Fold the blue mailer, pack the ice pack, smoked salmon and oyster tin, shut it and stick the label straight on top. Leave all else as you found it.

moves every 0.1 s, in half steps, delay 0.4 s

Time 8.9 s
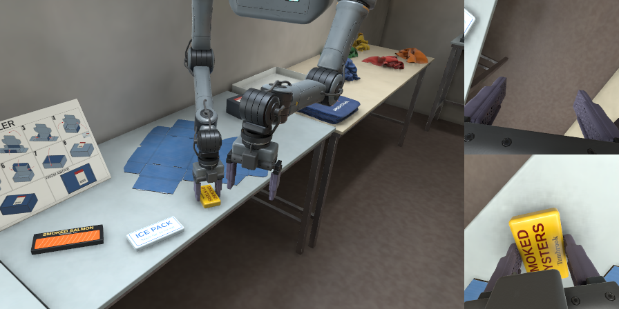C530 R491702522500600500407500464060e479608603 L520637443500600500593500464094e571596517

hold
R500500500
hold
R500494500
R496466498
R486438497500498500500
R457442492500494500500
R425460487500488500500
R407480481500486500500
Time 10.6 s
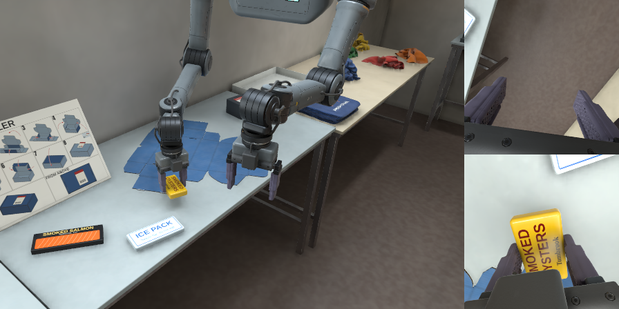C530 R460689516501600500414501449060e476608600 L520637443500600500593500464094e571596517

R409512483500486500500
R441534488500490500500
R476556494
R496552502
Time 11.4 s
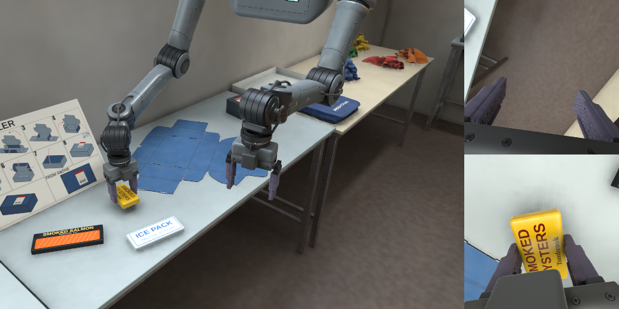C530 R424697509501600500426501433060e456603581 L520637443500600500593500464094e571596517

hold
hold
R500500500500500500520
hold
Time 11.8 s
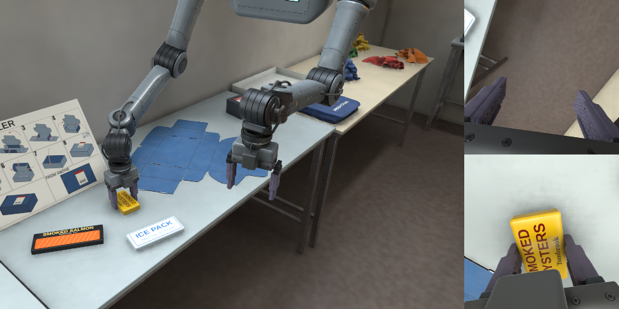C530 R424702509500600500426500433060e455602579 L520637443500600500593500464094e571596517

hold
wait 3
R500494500
R502466498
R506436499500502500496
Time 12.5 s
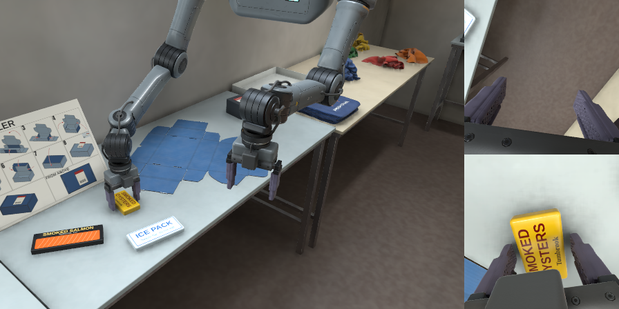C530 R424702509500600500426500433080e455602579 L520637443500600500593500464094e571596517

R530428499500520500500
R562434498500540500500
R595444499500556500500
R608454502502564500496
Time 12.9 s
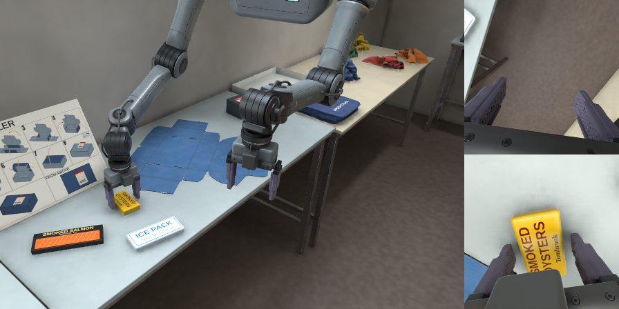C530 R424698509500600500426500433080e456603581 L520637443500600500593500464094e571596517

R616462507502568500500
R617468513500568500496
R619472519500568500500
R618474525500568500496
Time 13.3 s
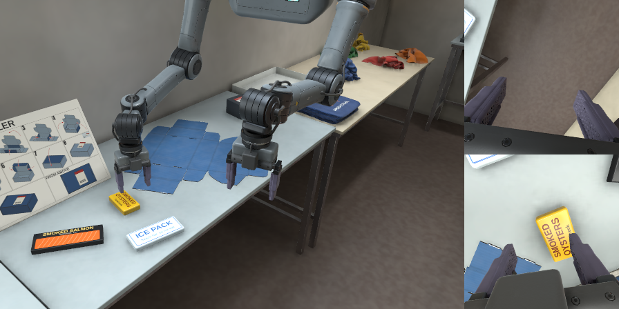C530 R436683508500600499410500455076e469607589 L520637443500600500593500464094e571596517

R614474529500566500500
R611474535500566498496
R611472541500568498500
R610472545500568500496
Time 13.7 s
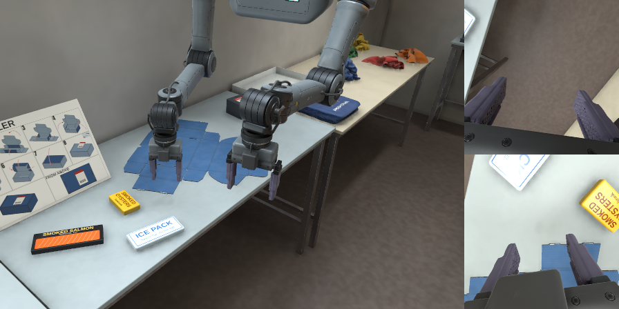C530 R462676512500600500400500506067e480609599 L520637443500600500593500464094e571596517

R606470546500568500500
R604470550500566498496
R601468556500566498500
R599468562500568500496
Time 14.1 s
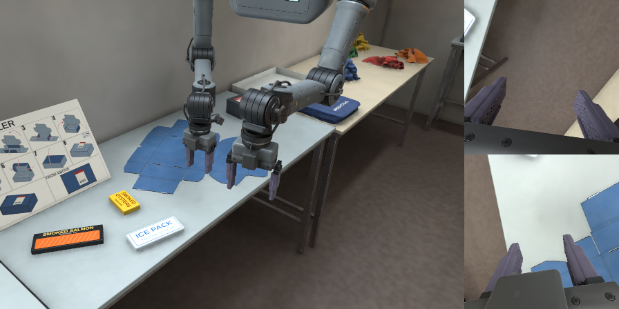C530 R487669520500600500417500555059e479608609 L520637443500600500593500464094e571596517

R592468565500566500500
R586468564500562498496
R571474557502552498500
R550482545502540500496e490498453
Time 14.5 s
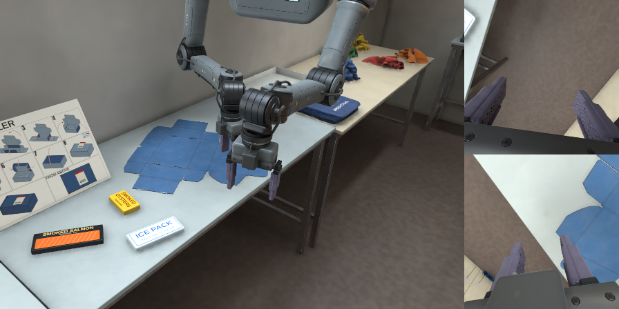C530 R511662531500600499455501589051e468607609 L520637443500600500593500464094e571596517

R526488523500522500500
R508496505500506500496
hold
R502500500500500498496
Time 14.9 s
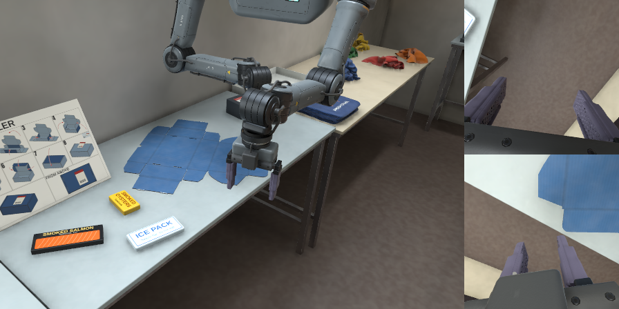C530 R529656546500600500500500600043e460606598 L520637443500600500593500464094e571596517

hold
R498500500500500500496
R498500498
R500500498500500500496
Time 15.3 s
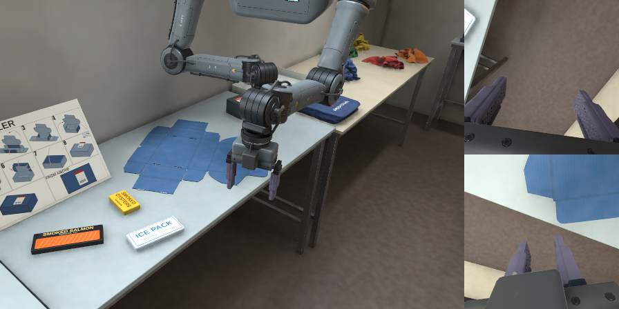C530 R532655549500600500510500600035e459606594 L520637443500600500593500464094e571596517

hold
R500500500500500500496
hold
R500500500500500500496 B499500497
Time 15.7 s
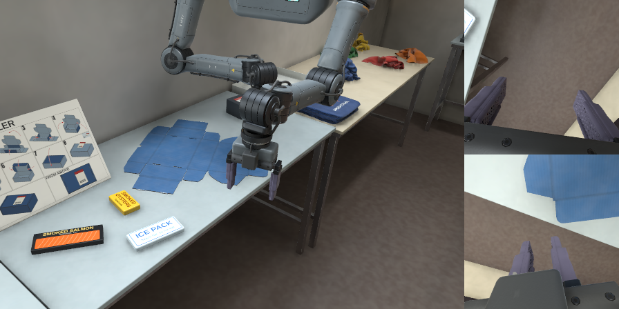C530 R532655549500600500510500599027e459606595 L520637443500600500593500464094e571596517

B499500492
R500500500500500500496 B500501486
B500501479
R500500498500500500497 B499501473
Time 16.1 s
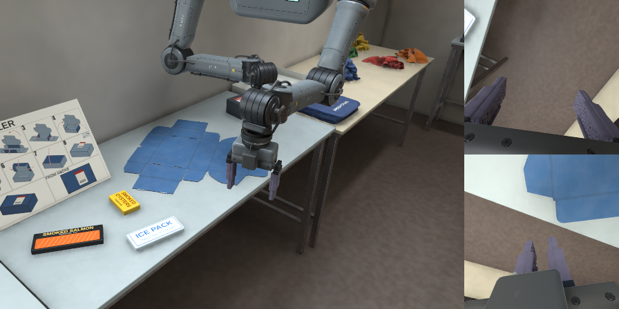C530 R532655549500600500510500599019e459606595 L520637443500600500593500464094e571596517

B499501467
R500500502500500500497 B499502461
B499502455
B499502450
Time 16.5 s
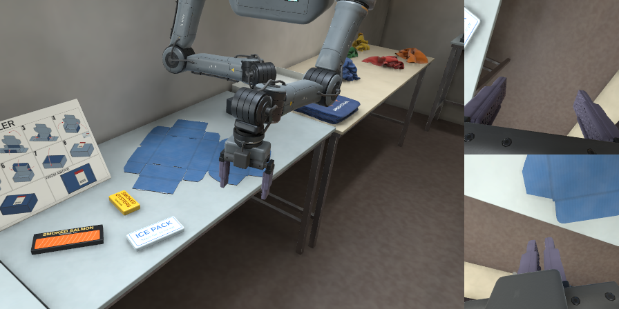C530 R531655549500600500514500599011e460606598 L515637444500600500592500460094e569596515

B499503445
B499503440
B499503436
B498503432
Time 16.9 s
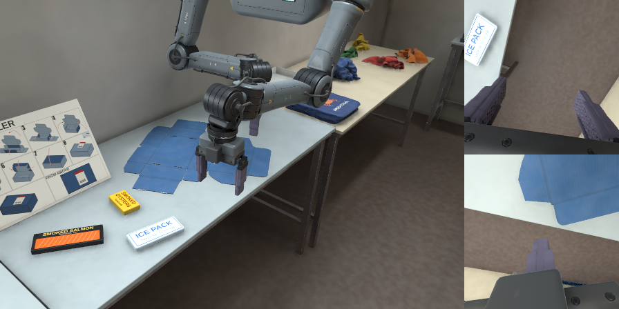C530 R528655551500600500526500597000e463606608 L499637448500600500586500450094e561596513

B498503428
B499503425
B499503423
B498504421
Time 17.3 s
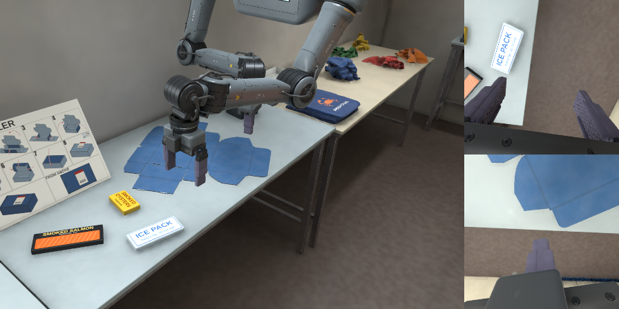C530 R523655554500600500543500590000e470606622 L476637459500600500576500435094e549596511

B498504419
B498503418
B498503418
B498504417
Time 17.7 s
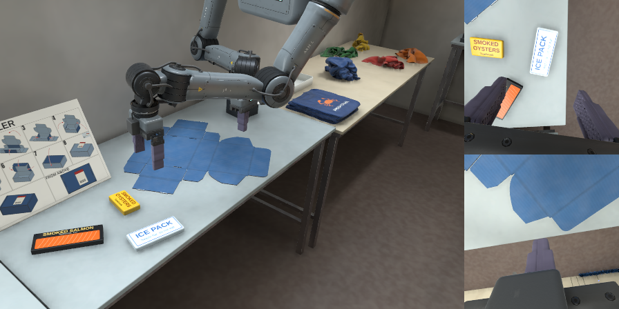C530 R518655560500600500563500578000e482606638 L450637477500600500559500419094e533596511

B499504418
B499504419
B498503421
B498503422
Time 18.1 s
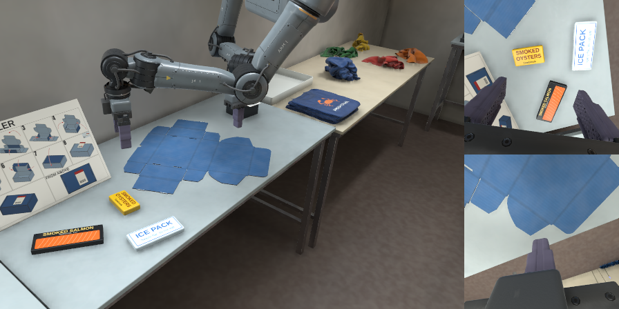C530 R514655567500600500580500559000e499606652 L428637505500600500536500407094e516596516

B498503424
B499504428
B499503432
B499503435
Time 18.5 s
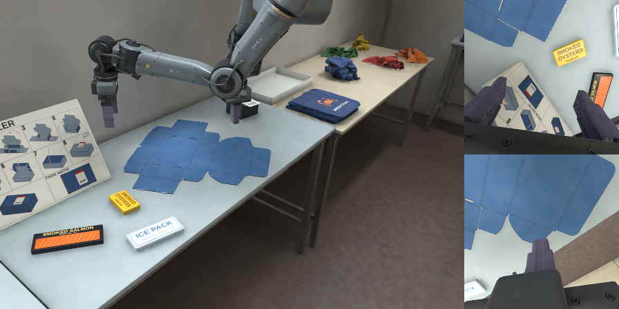C530 R512655574500600500593500537000e519606660 L413637536500600500512500401094e502596525

B498503439
B498502444
B499502449
B499502454
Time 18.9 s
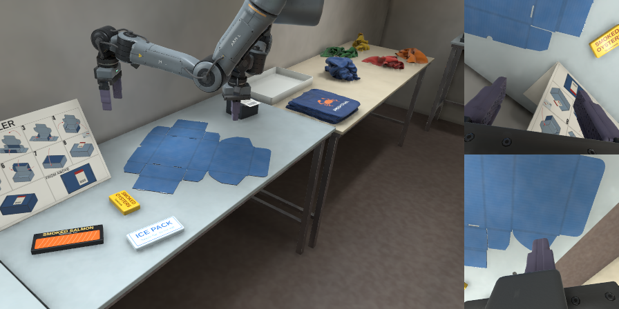C530 R512655581500600500599500515000e538606663 L407637566500600500489500401094e491596535

B499502459
B499502465
B500501471
B500501478
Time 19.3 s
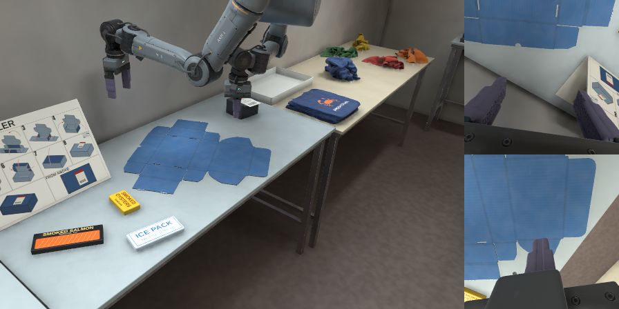C530 R514655587500600500600500498000e554606663 L407637591500600500472500404094e484596545

B500501485
B499500491
hold
hold
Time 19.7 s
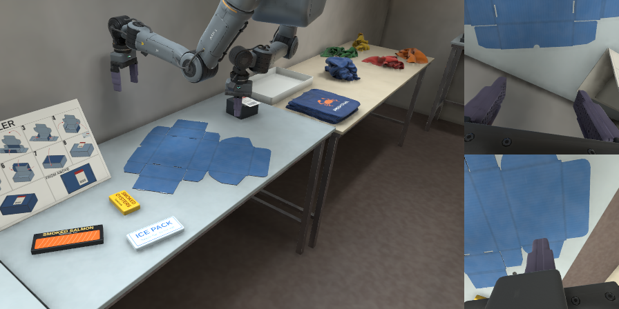C530 R515655590500600500599500486000e563606661 L409637606500600500461500408094e481596552

hold
hold
hold
R500518500 L508532497500520500460
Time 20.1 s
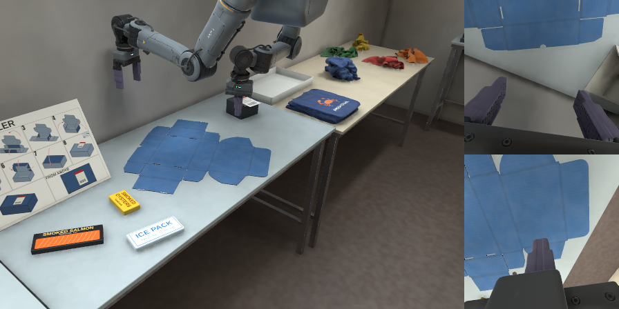C530 R515655591500600500599500483000e566606661 L410637610500600500458500409094e480596554

R500538500 L517564494500542500460
R504552498 L525582492500554500460
R500560498 L525586494500560500500
R500566500 L525590492500562500500
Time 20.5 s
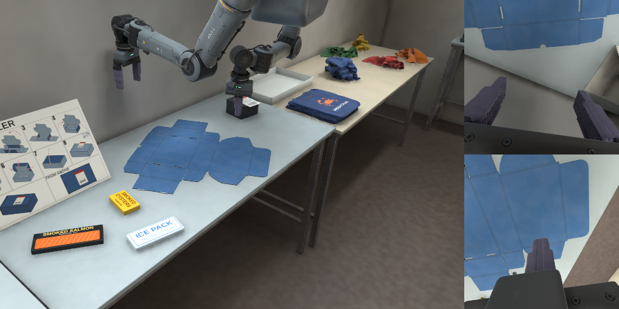C530 R515655591500600500599500483000e566606661 L410637610500600500458500409094e480596554

R500572500 L525592490500562500460
R500572498 L527592493502562500460
R500570498 L525590492502562500460
R500562500 L525590490500562500460
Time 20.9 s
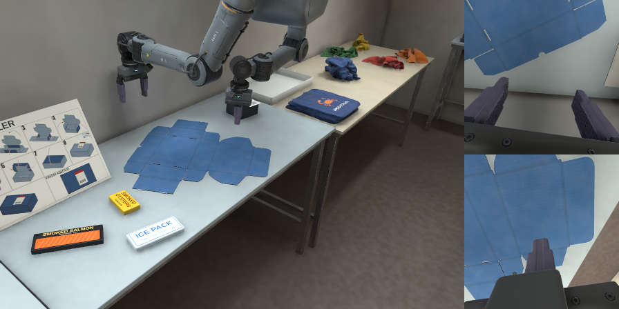C530 R515665591500600500599500483000e573607654 L415654609500600500427500432082e485599552

R500554502 L523586492500560500460
R500544500 L521574494502550500470
R500532500 L515556495502538500500
R502518500 L508532497500522500500
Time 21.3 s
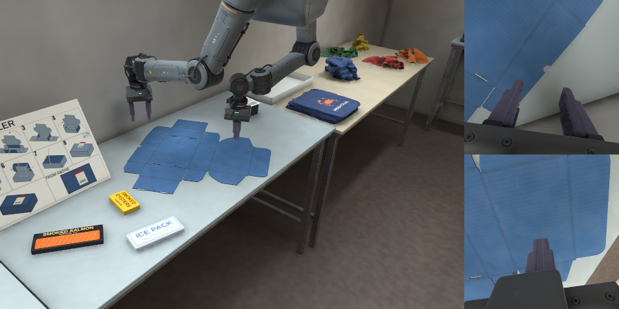C530 R515682590500600500599500483000e583607641 L420674607500600500403500474045e485600548

R500504500
hold
hold
hold
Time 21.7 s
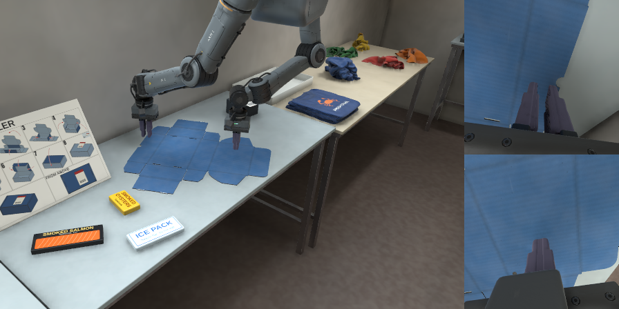C530 R515692591500600500599500483000e585606634 L425691605500600500401500513013e481599546

L500500500
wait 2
R500532500 L500532500
R500560500 L500560500
R502552498500498500500 L500550498
R502530500e493500493 L500530500
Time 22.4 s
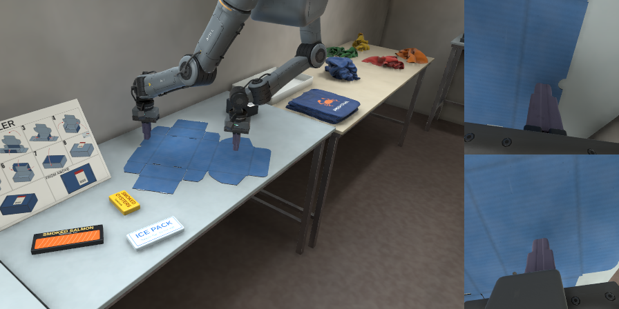C530 R515692591500600500599500483000e585606634 L425692605500600500401500516000e480598547

R500514500500500500500e494502501 L500516500
hold
hold
hold
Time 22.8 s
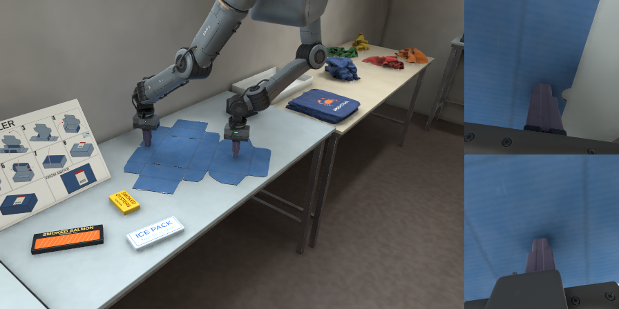C530 R515701590500600500599500484000e584606629 L425701605501600500401501516000e476595552

hold
Le484490500
Le473482505
Le473478511
Le474474518
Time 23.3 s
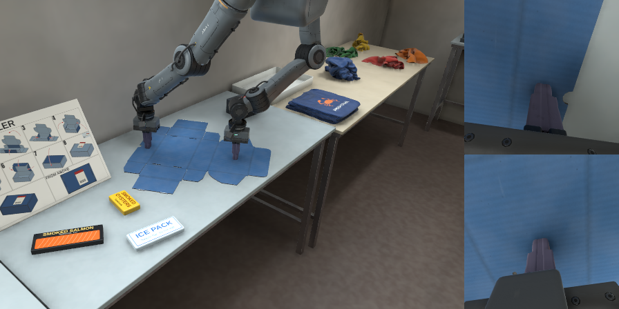C530 R515703590500600500599500484000e584606629 L425703605500600500401500516000e475593554

Le478472524
R503504510500494500500 L501504488500494502500e486486503
R511504527500478500500 L504504462500482502500
R518506542500466500500 L512506433500470500500
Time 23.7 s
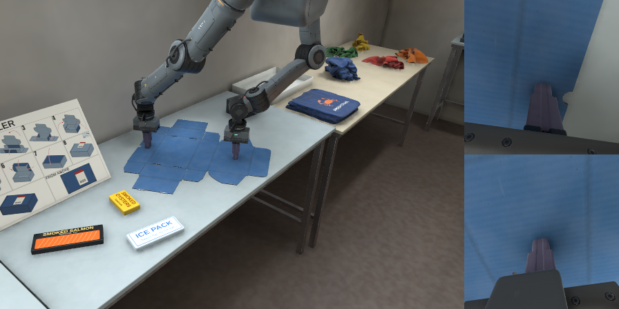C530 R515703590500600500599500484000e584607629 L425703605500600500401500516000e471590555

R520506548500460500500 L520506414500460498500
R515506556502456498500 L527506404498454498500
R508506559502454498500 L531506405498454500500
R502506558500456500500 L539506407500454500500
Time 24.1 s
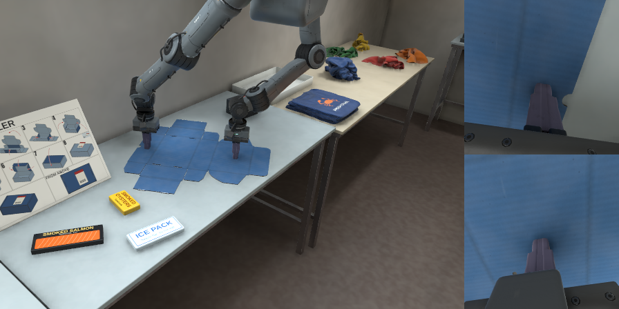C530 R516703593500600500600500491000e585606632 L425703602499600500400499510000e467589553

R501506556500456500500 L547506408500452500500
R495506556500454500500 L555506413498452498500
R487506557500454498500 L560506419498454498500
R481506554502456500500 L566506424498454500500
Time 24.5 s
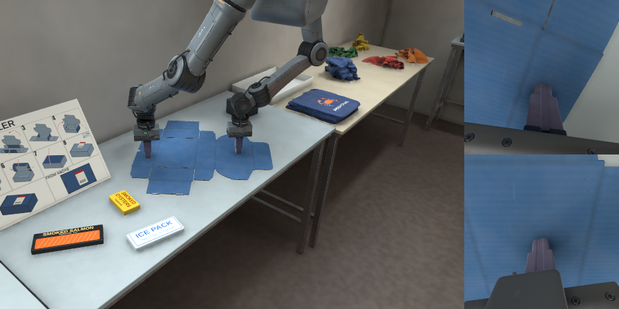C530 R518703603500600500597500524000e588606641 L430703584500600500403500477000e474598528

R477506550502456500500e479502534 L569506428500454500500
R474506546500456500500e473502530 L579506433500454498500
R468506543500456500500 L584506438498454498500
R466506539500456498500 L589506448498452500500
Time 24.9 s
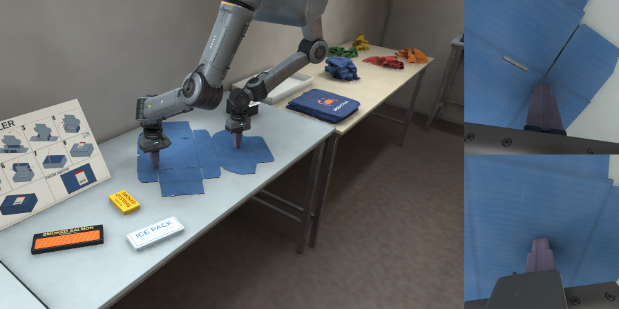C530 R516703614500600499583500555000e589605648 L441703566500600500417500445000e488602510

R462506537500456500500 L591506456500452500500
R457506534500456500500 L596506463500454498500
R457506528500454500500 L599506471498454498500
R454506524500454500500 L600506479498452500500e569478468
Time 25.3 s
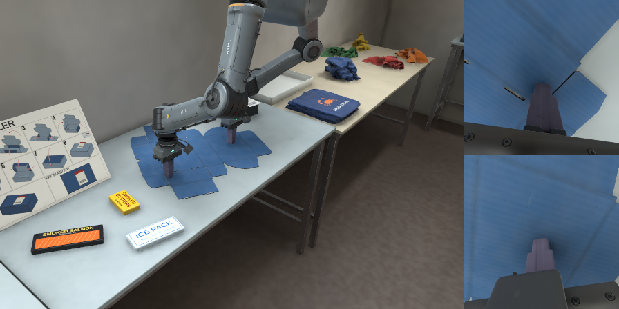C530 R510703624500600500560500580000e584605654 L456703552500600500441500419000e505602496

R454506520500456500500 L603506490500452500500e563476474
R452506514500456500500 L607506496500454498500
R451506509500456500500 L604506506500454498500
R449506507500456500500 L603506518500454500500
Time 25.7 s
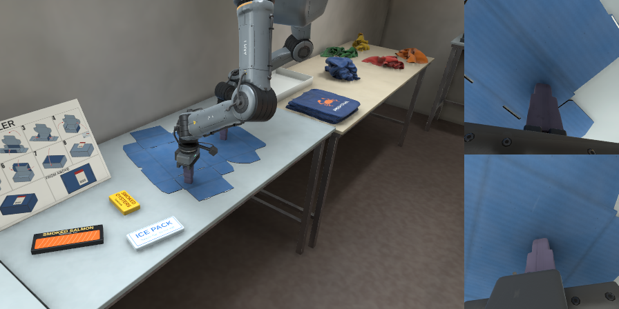C530 R501703630500600500530500595000e575606658 L475703544500600500473500404000e523598488

R452506501500456500500 L604506526500454500500
R452506497500456500500 L599506536500454500500
R452506493500456500500 L596506543500454498500
R453506489500456500500 L592506551500454500500e543504538
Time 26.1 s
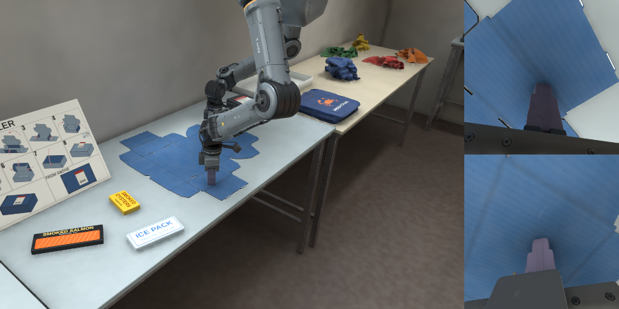C530 R491703634500600500496500600000e563605661 L496703544500600500509500400000e537594484

R455506486500456500500 L587506559500456500500e540506548
R459506484500456500500 L582506566500456498500e533510555
R460506480500456500500 L573506573500456498500e538508568
R458506474500456500500 L561506576500456500500e544506583
